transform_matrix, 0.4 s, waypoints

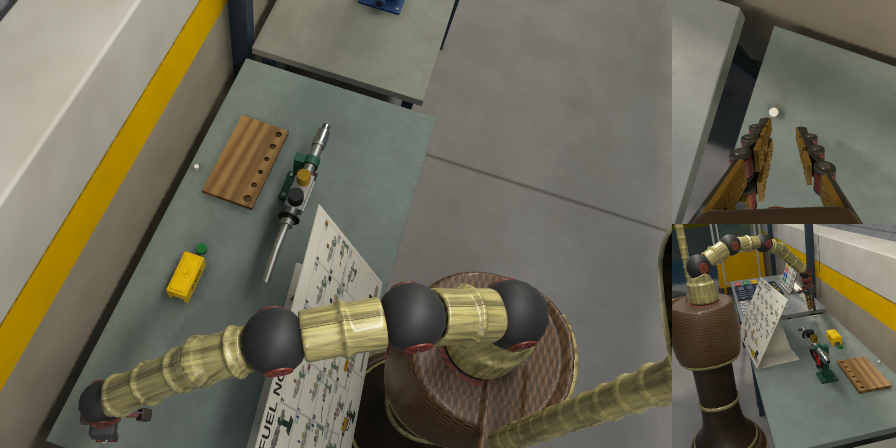R 789 333 88, 17 7 -98, 29 -96 -2, 28. Base. Camera 366 435 1556, 2 -46 -89, -97 -23 9
matrix: 0.940 0.294 0.173 0.789 0.286 -0.956 0.069 0.333 0.186 -0.015 -0.982 0.088; gripper: 0.028
base: 0.000 0.000 0.000

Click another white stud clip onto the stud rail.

matrix: 0.916 0.344 0.206 0.806 0.335 -0.939 0.079 0.362 0.221 -0.003 -0.975 0.052
